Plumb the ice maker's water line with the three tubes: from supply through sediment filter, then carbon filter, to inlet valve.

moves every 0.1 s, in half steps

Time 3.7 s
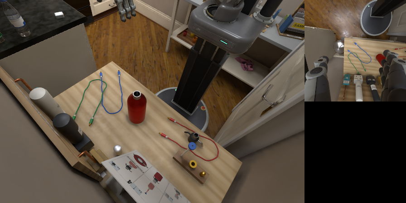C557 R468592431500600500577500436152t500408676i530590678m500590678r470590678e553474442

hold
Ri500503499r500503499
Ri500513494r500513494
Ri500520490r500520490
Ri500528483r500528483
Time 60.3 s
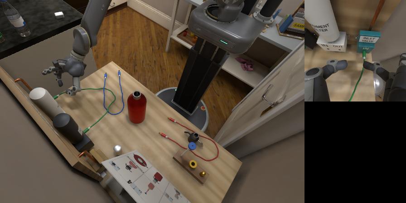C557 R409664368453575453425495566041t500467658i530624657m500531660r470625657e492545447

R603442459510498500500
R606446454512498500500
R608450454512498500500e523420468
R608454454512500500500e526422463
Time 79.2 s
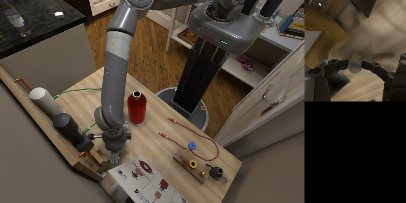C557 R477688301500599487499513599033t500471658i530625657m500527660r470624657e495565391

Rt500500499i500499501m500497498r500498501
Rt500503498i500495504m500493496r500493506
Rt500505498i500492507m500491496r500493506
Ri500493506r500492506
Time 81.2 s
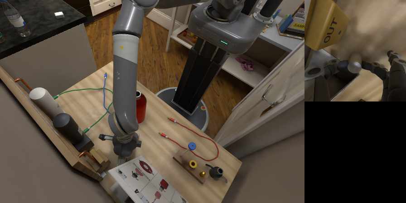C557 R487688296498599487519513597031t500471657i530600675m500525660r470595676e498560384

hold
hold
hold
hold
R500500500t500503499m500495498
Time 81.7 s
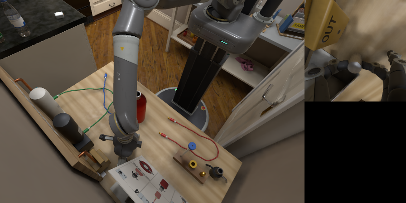C557 R488688296498599487519513597031t500471657i530599675m500525660r470595676e498560383

Rt500501500m500499500
Rt500498500m500501500
Rt500497500m500503500
Rt500496500m500504500
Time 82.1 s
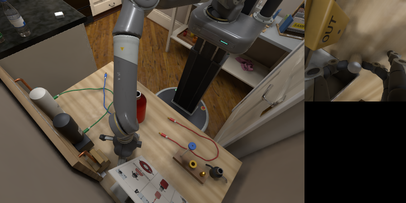C557 R488688296498599488519513597035t500469657i530599675m500527660r470595676e498560383

Rt500493501i500507496m500507500r500508496
Rt500495500i500515491r500517491
Rt500498500i500515490r500517490
Ri500512491m500501500r500516489
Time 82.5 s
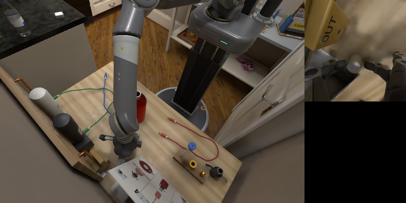C557 R488688296498599487519513597046t500464657i530613667m500533660r470611668e498560383

Ri500509493r500514490
Ri500510492
Rr500507495
R500496500
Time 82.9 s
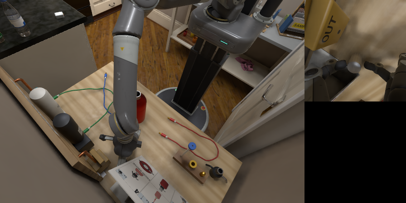C557 R488688296498599487519513597046t500465657i530623659m500533660r470623658e498560383

R500490500i500502498
R500480500r500502498
R500470500
R500464502e496480511
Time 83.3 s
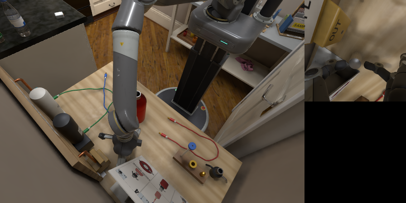C557 R487683296497599487519513597046t500465657i530624657m500533660r470622659e498557384

R503462504r500503497
R505472503
hold
hold
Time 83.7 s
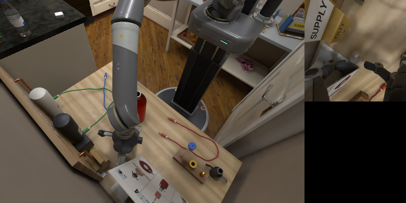C557 R488679297498599487519513597046t500465657i530625657m500533660r470622659e497553386

R500500500
hold
hold
R496486501496520503500t500502501m500496500r500502498
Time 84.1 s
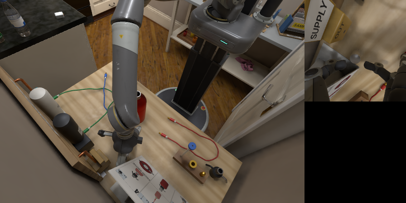C557 R488678297497599487521513597046t500465657i530625657m500533660r470622659e497553386

R497476505495540505500t500503501m500495500
R508488513493544509500t500505500m500495500e526434473
R520510523494544513500t500506500m500495500r500503497e538434457
R527518526496544515500t500506498i500498502m500492497r500502498e544444448
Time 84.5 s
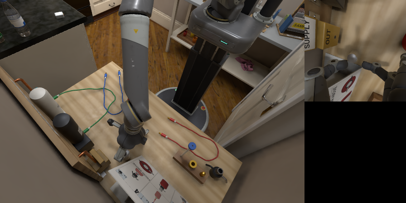C557 R490677300485598485551521584034t500470658i530625657m500527660r470621660e503541381

R538516536499536516500t500503500i500501500m500498500r500504497e551450443
R557514549501522518500t500505498i500498502m500491497r500503498e557452442
R571512559505514519500t500511495i500495504m500482492r500499501e558458446
R582508566509506519500t500501499i500499500m500497499r500501499e555470450
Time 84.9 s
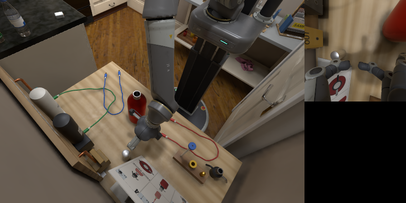C557 R503680312469595490560527575013t500477655i530620662m500514655r470622660e514530369

R590506568513498518500t500497502i500504496m500508504r500502498e553478453
R598502565517492517500i500505496m500513506e558486448
R602496554523488516500i500505496e569492440
R605488535535484516500i500505496r500503497e584502429
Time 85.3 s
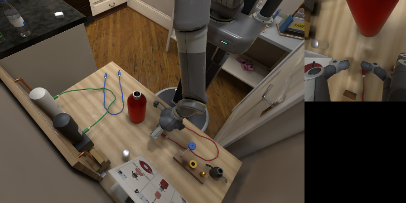C557 R522680324459591498552525582029t500473658i530622660m500525660r470622659e527526358

R604484513545480515500e591516426
R588494483553480514500r500504497e574546431
R570508460559482511500e564580433
R547524464545488505500r500502498
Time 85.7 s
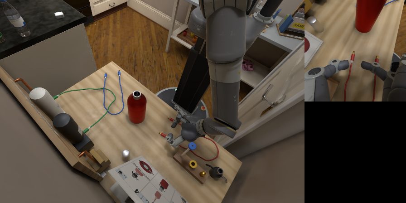C557 R540678323448582523537497593030t500472658i530625657m500526660r470624658e544535343

R525538478523494502500
R509530492508498501500
R502512500
hold
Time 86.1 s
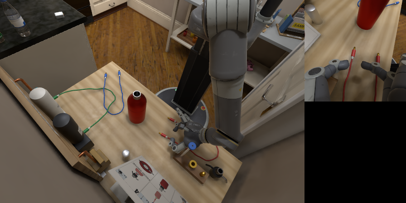C557 R543684320447579530534487593031t500472658i530625657m500526660r470625657e548544338

hold
R479506506t500503500m500497500
R459516511500498502500t500505500m500495500
R463530512t500505500m500495500
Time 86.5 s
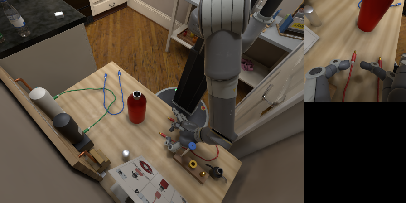C557 R537687321446579530534487593024t500475658i530625657m500522660r470625657e546545339

R481540507t500504500m500495500
R494540501t500503500m500495500e493536497
R498532500t500503500m500495500
R498520502t500503500m500495500
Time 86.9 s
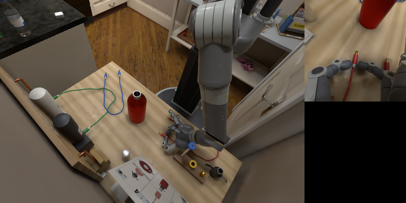C557 R536695322446579530534487593015t500478658i530625657m500517660r470625657e545552338

R500508500t500504500m500495500
Rt500504500m500495500
R500502500t500505500m500495500
Rt500505499m500495500
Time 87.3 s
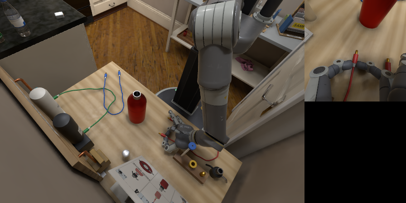C557 R536695322446579530534488593008t500482659i530625657m500513661r470625657e545553338

Rt500503498i500499501m500494497r500499501
Rt500510493i500495504m500481488r500494505
Rt500518487i500493506m500471477r500493506
Rt500520486i500493506m500468474r500492506
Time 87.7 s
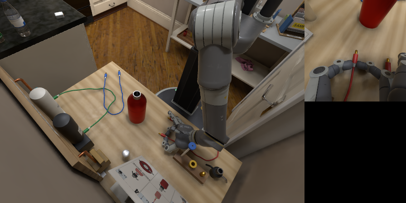C557 R536695322446579530534488593007t500482659i530620661m500512661r470619661e545553338

Rt500522486i500492506m500466474r500492506
Rt500517490i500495504m500473482r500495504
Rt500506497i500501499m500490495r500500501
R500500500t500499499i500505496m500501500r500502498
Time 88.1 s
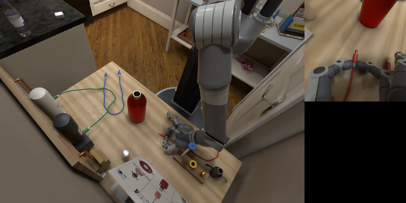C557 R536695322446579530534487593007t500482659i530616664m500512661r470617663e545553338

Rt500498500m500503500r500502498
Rt500496500m500504500
Rt500495500m500505500
hold
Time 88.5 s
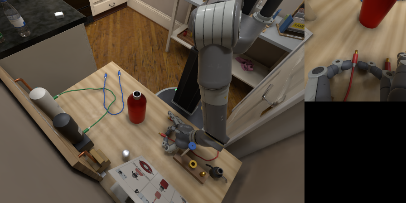C557 R536695322446579530534488593014t500479659i530619661m500516661r470619662e545553338

hold
Rt500498500
Rt500498500
hold
Rt500500501
R498498500
hold
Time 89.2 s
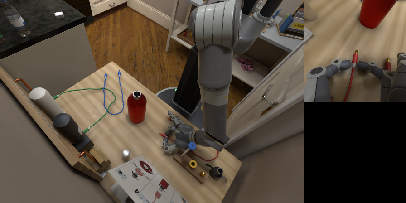C557 R536695322446579530534488593018t500476658i530619661m500518661r470619661e545553338

R498500502t500502500i500502499m500501500r500502499
R498500502t500503499i500503497m500501499r500504497
Ri500504497r500504497
Ri500503497r500502498
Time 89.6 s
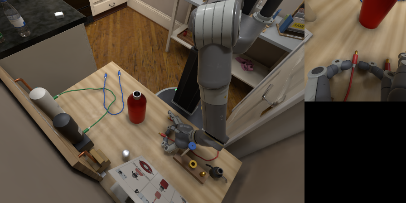C557 R536695322446579530534488593016t500478658i530622659m500518660r470622659e545553338

Rr500503498
Rt500504500i500501499m500495500
R500502500t500505500
Rm500495500
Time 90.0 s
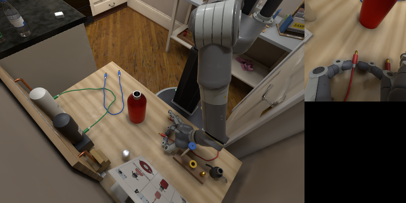C557 R536695322446579530534488593011t500481658i530624657m500515660r470624657e545553338

R500502500t500504500m500495500
Rt500499499m500499499
Rt500506495i500497503m500487492r500497503
Rt500514490i500493506m500476483r500494505
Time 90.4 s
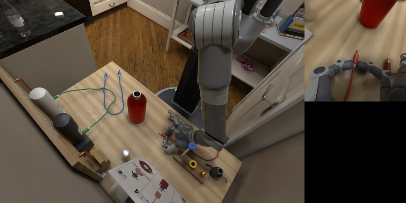C557 R536695322446579530534488593008t500482658i530624657m500514660r470624657e545553338

Rt500520486i500493506m500469476r500493506
Ri500492506m500469477r500492506
Rt500521486i500492506m500468477r500492506
Ri500492506r500492506
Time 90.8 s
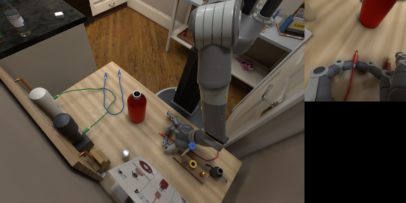C557 R536695322446579530534487593007t500483658i530616664m500513660r470618663e545553338

R500496500500498500500i500492505r500492506
R503470504498490500500i500492505r500492505
R505442505496480501500i500492505r500492505
R508430509494462501500i500492505r500492505e503422516
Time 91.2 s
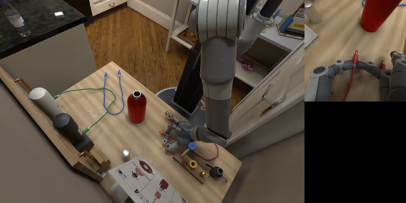C557 R536691322445579527528488595007t500483659i530606671m500513660r470609669e546546339

R508436511492444501500r500492505e498418523
R499448504492436501500r500492505e492432526
R487458494492436499500i500499500r500493504e479444532
R470464481491438497500e460452541
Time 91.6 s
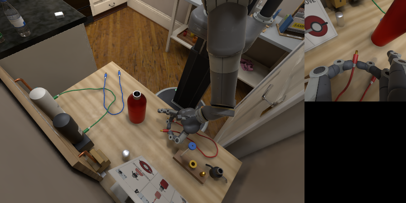C557 R536677322440580493480494598007t500483659i530599675m500513660r470599675e543530345

R454466469491438497500e442458554
R431470461491444497500i500497501r500499500e428464567
R411472452493452497500e422466578
R398474450493466495500e431474574
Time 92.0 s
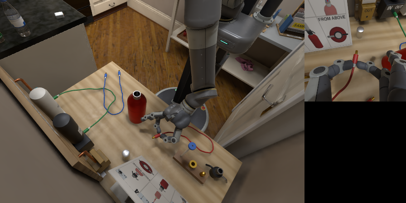C557 R522670313451580465442500581007t500483659i530597675m500513660r470597676e529522359

R393480453493478495500i500497501r500498501e442484566
R390486459493484495500e447496559
R385492466493488495500
R384508483491486493500
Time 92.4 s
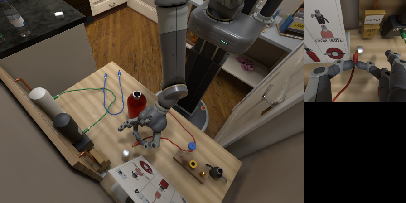C557 R499667304459579455431506572007t500483659i530594676m500513660r470595676e518520371

R388526498491482493500
R404546506493484495500
R427562502495488495500
R454558491495492497500
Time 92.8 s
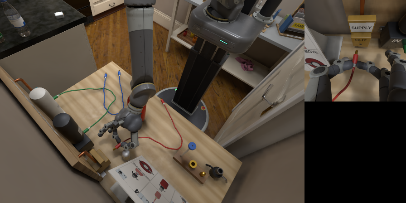C557 R480676304469579447424512563007t500483659i530594676m500513660r470595677e503533385

R469542487
R484522490
R493508497
hold
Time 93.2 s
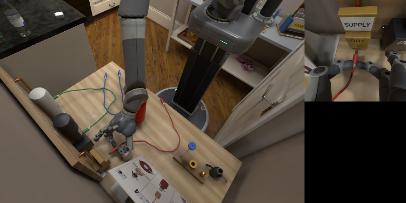C557 R476682302470578446423513562007t500483659i530594676m500513660r470595677e500540386

hold
R500500500t500522485i500507497
Ri500518490
Ri500519489
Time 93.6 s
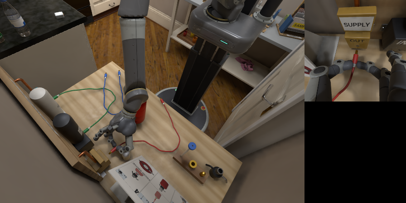C557 R476682302470578446423513562007t500483659i530601673m500513660r470595677e500540386

Ri500519488
Ri500516488
Ri500512490
hold
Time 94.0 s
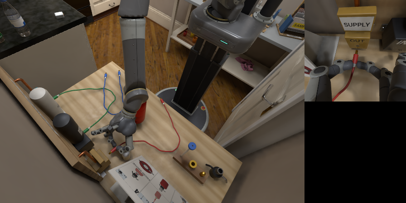C557 R476682302470578446423513562007t500483659i530622660m500513661r470595677e500540386

Ri500506495
hold
hold
R493500493502498500500
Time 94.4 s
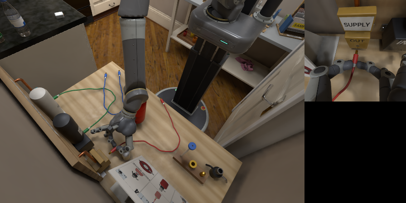C557 R476682302470578446423513562007t500483659i530626655m500513661r470595677e500540386

R484498488502496500500
R486498488
R490500491
R495500493
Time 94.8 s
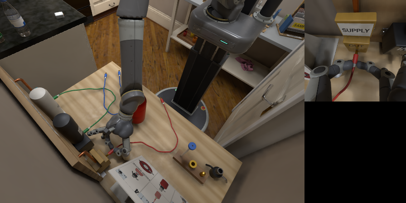C557 R473682300471579446422513561007t500483659i530627655m500513661r470595677e500541385

hold
R498500498500502500500
R496500501500504500500
R498498502500504500500
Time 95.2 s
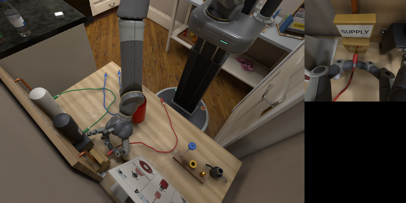C557 R472682299470579446423513562007t500483659i530627654m500513661r470595677e501541384

R498498502500504500500
R496500503500504500500
R496500503502506500500
R496500501
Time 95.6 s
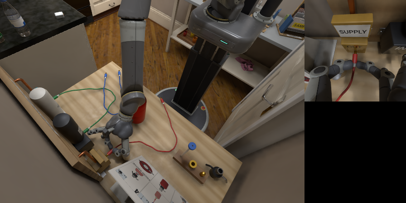C557 R472682300468579448425513565006t500483659i530627654m500512661r470595677e502540383

R495500497
hold
hold
R493500495
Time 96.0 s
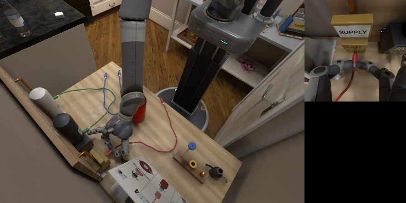C557 R472682299468579448425513565006t500483659i530627654m500512661r470595677e502540382

R491500493
R489500492
R489500492
R491498493
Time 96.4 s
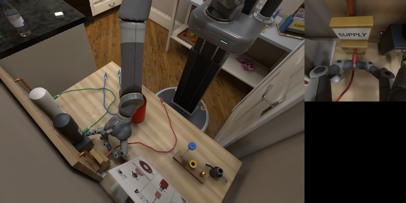C557 R471682298468579448425513565006t500483659i530627654m500512660r470595677e502541381

hold
R495498497498500500500
hold
hold
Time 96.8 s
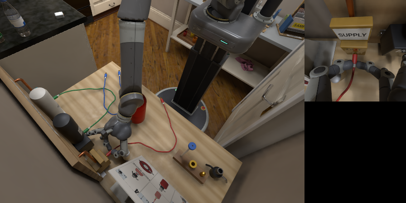C557 R471682298469579448425513565006t500482659i530627654m500512660r470595677e502541382

Rt500517489i500499501m500476484
R496500499t500506496i500499500m500491495
R498500498t500499500i500500499m500501500
R500500500t500498500i500501499m500502500
R503504504500504500500t500496500m500504500
